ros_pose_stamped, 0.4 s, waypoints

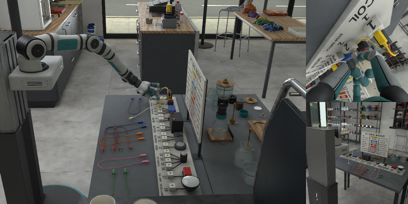R 734 398 67, 82 -18 -55, 53 -13 84, 38, tips 0 28 100, 12 -2 143, 16 21 108, -16 21 108, -12 -2 142. Base. Camera 561 -1636 1022, 6 90 -44, 100 -6 2
pose: {position: {x: 0.7340, y: 0.3978, z: 0.0666}, orientation: {x: 0.687, y: 0.548, z: 0.301, w: 0.370}}
gripper: {position: 0.0383}
thumb: {thumb_x: 0.0000, thumb_y: 0.0279, thumb_z: 0.0996}
index: {index_x: 0.0116, index_y: -0.0019, index_z: 0.1430}
middle: {middle_x: 0.0157, middle_y: 0.0215, middle_z: 0.1083}
ring: {ring_x: -0.0162, ring_y: 0.0214, ring_z: 0.1084}
little: {little_x: -0.0121, little_y: -0.0022, little_z: 0.1423}
base: {forward: 0.0000, left: 0.0000, turn_left: 0.000}

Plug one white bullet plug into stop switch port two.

pose: {position: {x: 0.7335, y: 0.3972, z: 0.0563}, orientation: {x: 0.687, y: 0.548, z: 0.301, w: 0.369}}
gripper: {position: 0.0384}
thumb: {thumb_x: 0.0000, thumb_y: 0.0280, thumb_z: 0.0996}
index: {index_x: -0.0003, index_y: -0.0014, index_z: 0.1355}
middle: {middle_x: 0.0157, middle_y: 0.0217, middle_z: 0.1087}
ring: {ring_x: -0.0163, ring_y: 0.0219, ring_z: 0.1089}
little: {little_x: -0.0007, little_y: -0.0010, little_z: 0.1350}
